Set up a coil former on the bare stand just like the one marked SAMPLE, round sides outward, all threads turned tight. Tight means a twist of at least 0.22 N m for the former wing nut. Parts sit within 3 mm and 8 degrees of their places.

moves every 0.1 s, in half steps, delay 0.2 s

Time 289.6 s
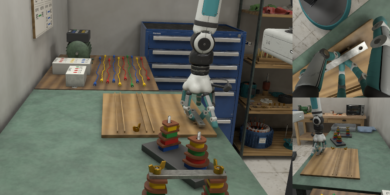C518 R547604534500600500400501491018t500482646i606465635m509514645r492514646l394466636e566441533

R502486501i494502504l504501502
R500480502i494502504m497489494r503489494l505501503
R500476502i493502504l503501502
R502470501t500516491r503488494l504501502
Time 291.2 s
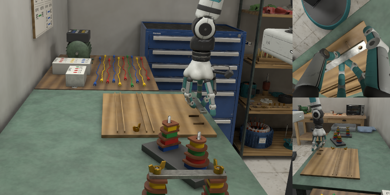C518 R546592534500600500400500491018t500481646i589471645m510514645r492514646l411471645e576433533

R489414451500486500500
R481418428500484498500
R475430411500482498500r500487495
R471444402500478498500m500488495
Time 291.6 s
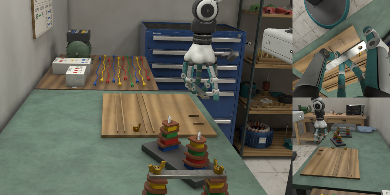C518 R544576526500600500402500482018t500481646i589471645m510514645r491514645l411471645e590424529

R469458394498478499500
R470472390498478499500
R470486388498476499500
R468494386498478499500
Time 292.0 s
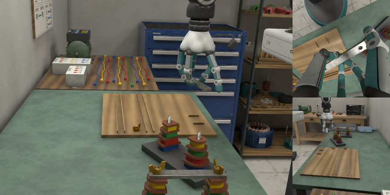C518 R538565503501600500406501467019t500481646i589471645m510514645r491514646l411471645e597422522

R469502386498480499500
R470506388498482500500
R473512400498484500500
R477518417498488500500
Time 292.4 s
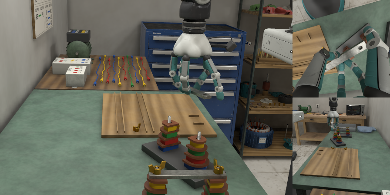C518 R531565478502600501412502452019t500481646i589471645m510514645r491514646l411471645e591426512

R485520444500492498500m501487494r499487494
R493516471
R499510488498498500500
hold
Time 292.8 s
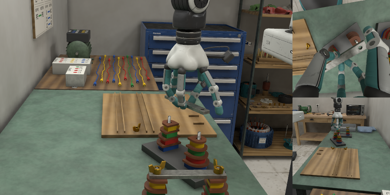C518 R526569462503600501417503445018t500481646i589471645m510513645r491513646l411471645e585433502

hold
hold
R499520502501502498500
R499540502503504495500
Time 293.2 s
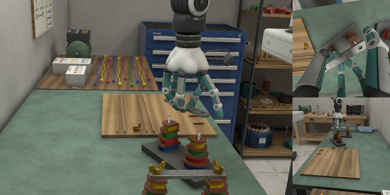C518 R526570461503600501417503445018t500481646i589471645m510513645r491513646l411471645e584434500

R499542502t500517489m501488495r498488495
R500530502
R503522503
R503520503
